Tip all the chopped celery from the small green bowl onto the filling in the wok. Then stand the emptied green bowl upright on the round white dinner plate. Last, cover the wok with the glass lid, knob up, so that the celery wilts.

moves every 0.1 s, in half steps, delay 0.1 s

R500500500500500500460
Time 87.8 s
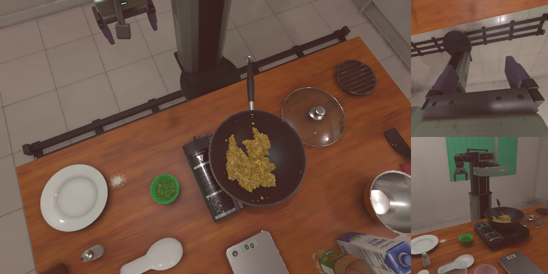C572 R460607349500600500409500458094e474558370

R499500492500502500460
R498500482500504500460
R497500459501510496500
R496500434503518491500
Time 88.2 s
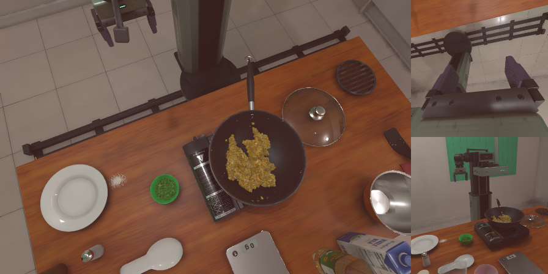C572 R460607344501600500408501462080e472558365

R494498411507524483460
R495496394508532472460
R496490384505538465500
R495484380504540459500
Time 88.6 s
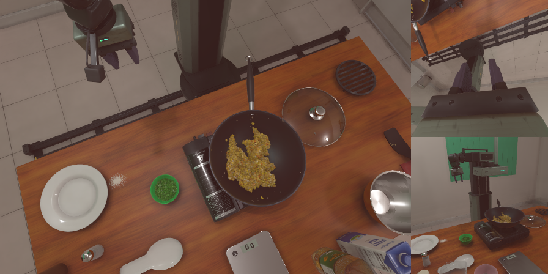C572 R459606325517599503403517481029e465558348

R497478379502540455500
R496470377498542454500
R495464375493542454500
R494460378490542455500
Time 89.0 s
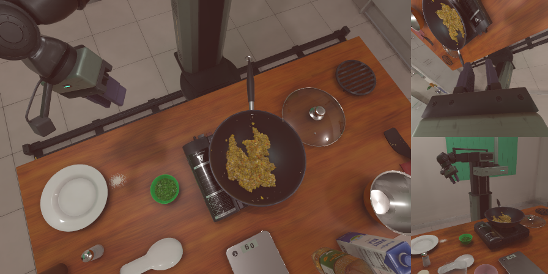C572 R458601298547588494413548511025e450558325

R493458389489538459500
R494462405489532466500
R496470430490524476500
R497480459491514486500
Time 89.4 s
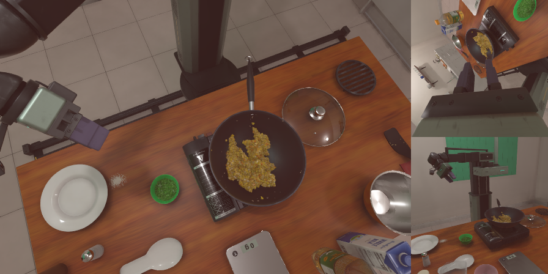C572 R457593275565571475434570527025e439558310

R498488480493508492500
R500494494
hold
R500498500
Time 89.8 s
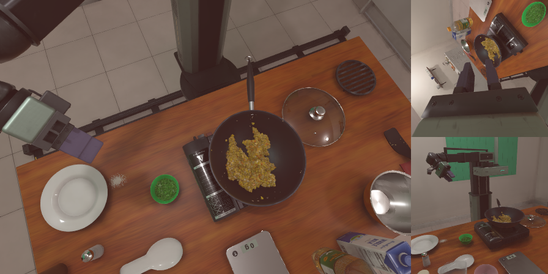C572 R457591271567567469439574528025e437558307

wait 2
R500500500
R500502500
R500508500e500506500
R500514500e500514500
R500520500e500522500
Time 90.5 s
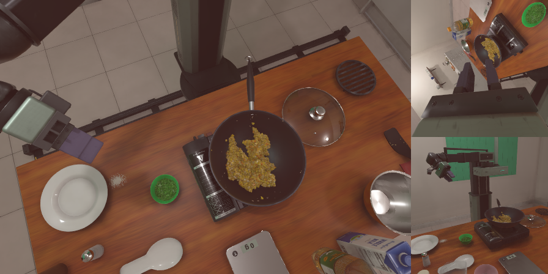C572 R457591271567567469439574528025e437558307

R500526500e500528500
R500534500e500534500
R500540500e500540500
R500546500e502542499
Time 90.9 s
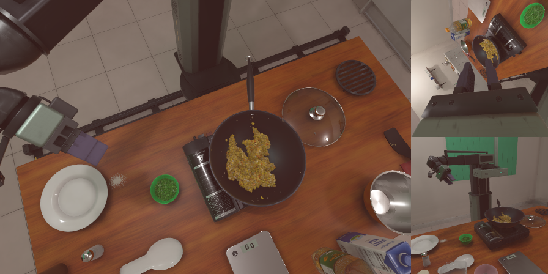C572 R457597271567567469439574528025e437564307

R500552500e501544497
R500556500e503544497
R500554500e501544497
R500552500e502544499
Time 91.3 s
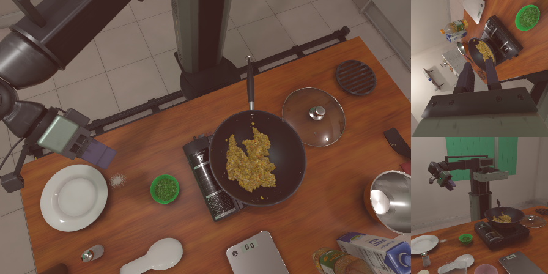C572 R457607271566568469438573528025e438574307

R500552500e500544500
R500550500e500542500
R500550500e500544500
R500552500e500544500
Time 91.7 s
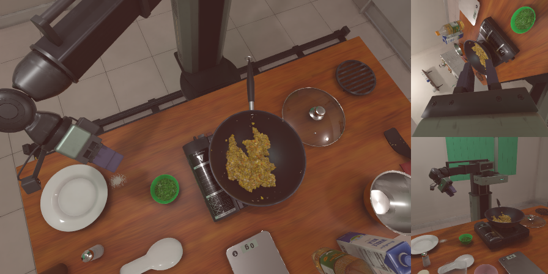C572 R457617271566568469438573528025e438584307

R500552500e502542499
R500552500e502542499
R500552500e500544500
R500550500e500544500
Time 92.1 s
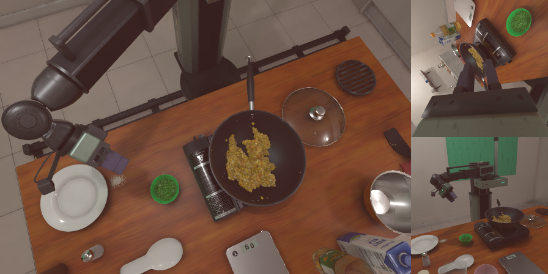C572 R457627271566568469438573528025e438594307

R500550500e500544500
R500550500e500542500
R500552500e500542500
R500552500e502542499
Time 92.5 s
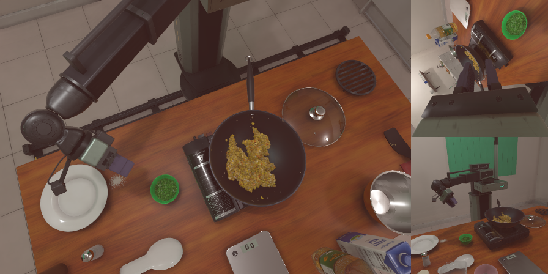C572 R457637271566568469438573528025e438604307

R500554500e502544499
R500550500e500544500
R500550500e500544500
R500550500e500544500
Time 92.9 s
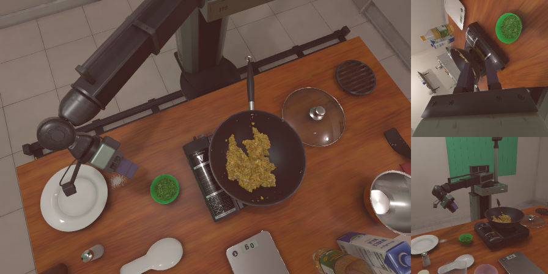C572 R457647271566568469438573528025e438614307

R500554500e500544500
R500552500e500542500
R500550500e500544500
R500552500e500544500
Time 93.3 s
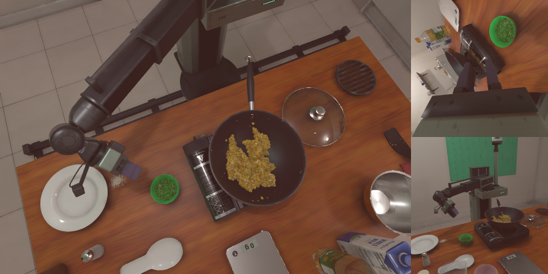C572 R457657271566568469438573528025e438624307

R500552500e500544500
R500552500e500544500
R500550500e500544500
R500550500e500542500
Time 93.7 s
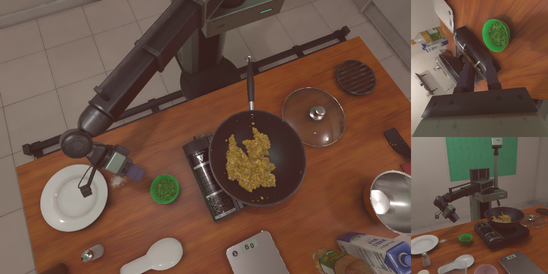C572 R457667271566568469438573528025e438634307

R500550500e500544500
R500552500e500544500
R500550500e500544500
R500546500e498542501
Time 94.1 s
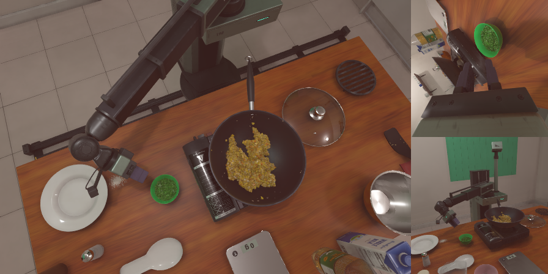C572 R457677271566568469438573528025e438644307

R498538501e496544501
R498530501e496534501
R500522500e498522501
R500512500e500512500
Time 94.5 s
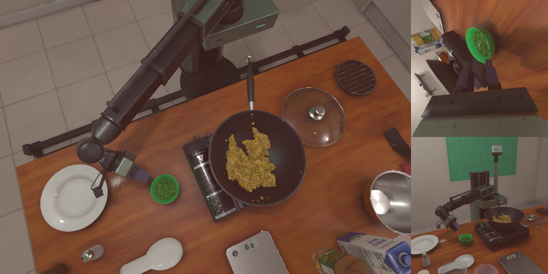C572 R457686271567567469439574528025e437653307

R500506500e500506500
hold
hold
R501504497501500504500
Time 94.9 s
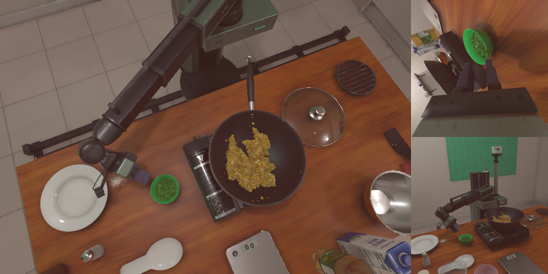C572 R457687271567567469439574528025e437655307

R504510494504500507500
R510516491506500513500
R511524490508500518500
R513530489512500524500
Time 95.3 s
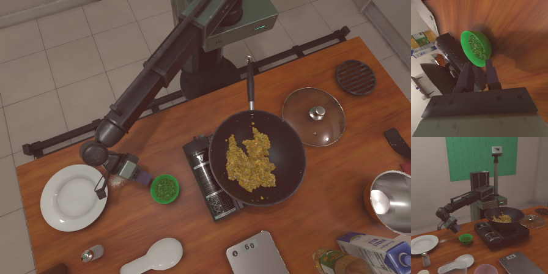C572 R458689270564571471435570530025e440655306

R512534492514500529500
R511532494514500531500
R509528495514500529500
R509524495512500525500
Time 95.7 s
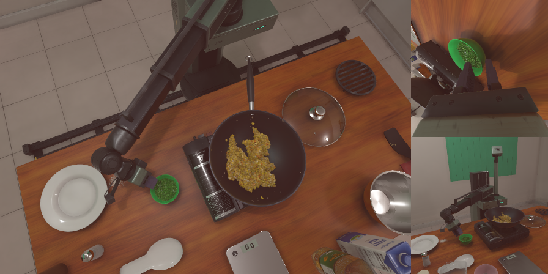C572 R461697268545587479421550536025e451655300

R506518498509500522500
R504512499507500517500
R502506499506500511500
hold
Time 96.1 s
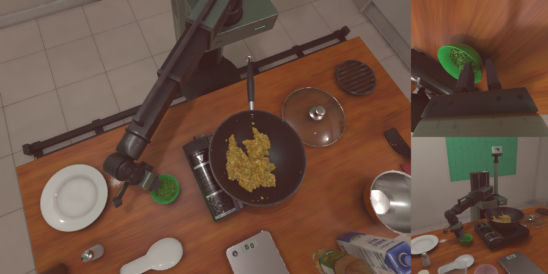C572 R462700267533593485415536539025e456655298

hold
hold
R502502499500500500475
hold
R500500500
